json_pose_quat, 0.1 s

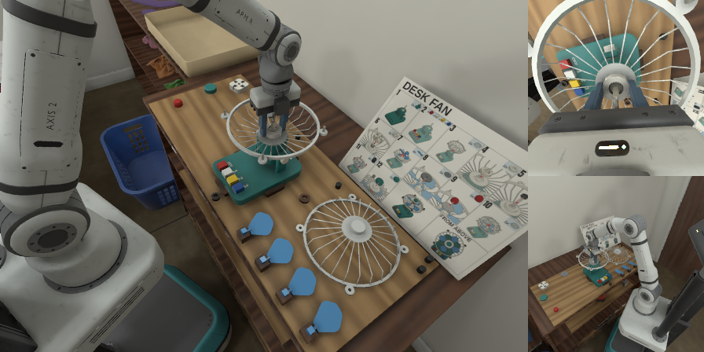R 543 -146 165, -1 0 -100, 86 -51 0, 45. Base. Camera 54 -438 674, 53 34 -78, 57 -82 3
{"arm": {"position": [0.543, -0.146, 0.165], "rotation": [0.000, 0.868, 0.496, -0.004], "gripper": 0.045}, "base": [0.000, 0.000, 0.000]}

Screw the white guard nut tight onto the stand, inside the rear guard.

{"arm": {"position": [0.543, -0.146, 0.164], "rotation": [0.001, 0.956, 0.292, -0.002], "gripper": 0.036}, "base": [0.000, 0.000, -0.001]}
